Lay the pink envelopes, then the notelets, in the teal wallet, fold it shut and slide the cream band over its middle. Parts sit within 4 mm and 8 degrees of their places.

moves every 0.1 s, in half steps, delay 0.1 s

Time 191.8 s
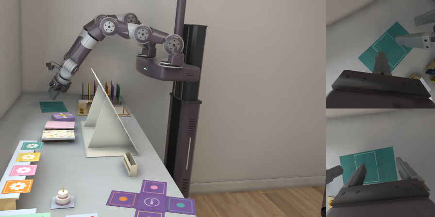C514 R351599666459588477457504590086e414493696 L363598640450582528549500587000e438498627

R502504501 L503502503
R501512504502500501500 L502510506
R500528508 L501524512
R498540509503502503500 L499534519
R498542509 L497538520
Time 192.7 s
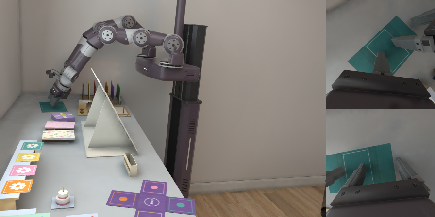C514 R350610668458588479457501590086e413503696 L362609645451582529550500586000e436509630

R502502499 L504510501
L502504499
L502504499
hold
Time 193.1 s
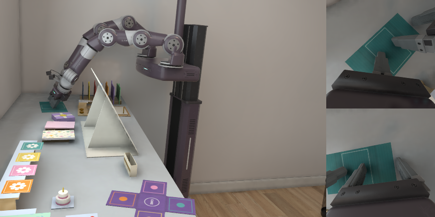C514 R351611668458588480457500590086e413504695 L362611645451582529550500586000e436511630

hold
R503500497
R505500494
R506500492
R506500492
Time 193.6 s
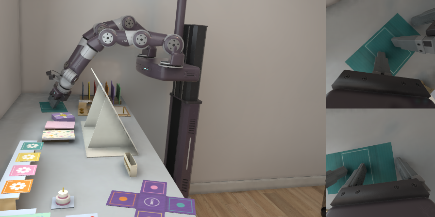C514 R351611668458588480457500590086e413504695 L362611645451582529550500586000e436511630

R505500494
R505498494
hold
hold
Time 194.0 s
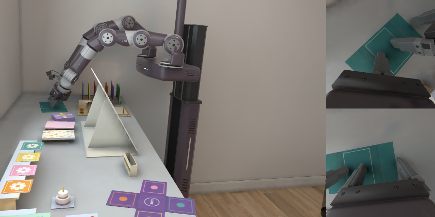C514 R351611667458588480457500590086e413504694 L362611645451582529550500587000e436511630

R503494497498500499500
R503492497495500497500
R502490499490500495500
R501484502484500494500e510506526 Le498506501
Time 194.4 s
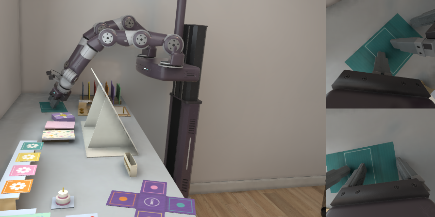C514 R352611666459589479457502590086e413504695 L362611645451582529550500587000e436511630

R501480504478500490500e512510534 Le498506499
R501478504473500487500e503508539
R501476502469500486500
R501476502467500487500
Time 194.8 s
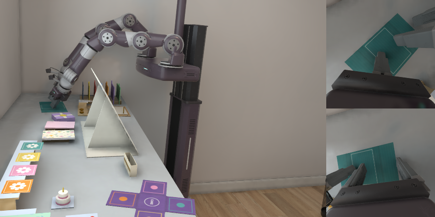C514 R351607667465587465459519589086e415505701 L362611645451582529550500586000e436511630

R499474502467500487500
R501476502469498486500
R501478502471498487500
R502482501474500489500
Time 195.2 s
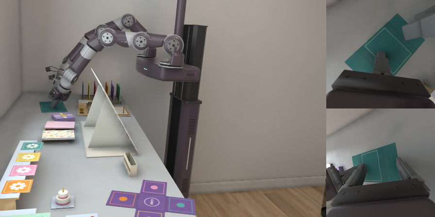C514 R351602667474579445462544581086e413507709 L362611645451582529550500587000e436511630

R502484499478500490500
R504488499483500492500
R504494499491500496500
hold
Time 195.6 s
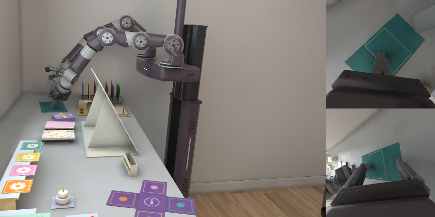C514 R351599667480572433466558574086e411509713 L362611645451582529550500587000e436511630

hold
R502498499500500500500
hold
R502502499507500502500
R500506500514500506500
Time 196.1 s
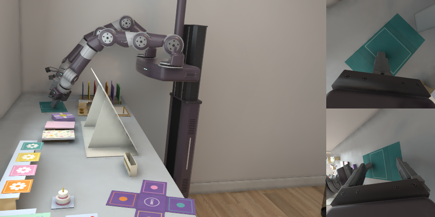C514 R351599667480571432466560572086e411510714 L362611645451582529550500587000e436511630

R499510498522500510500
R502516499529500513500 L504504501
R502516499531500514500
R500516500532500516500
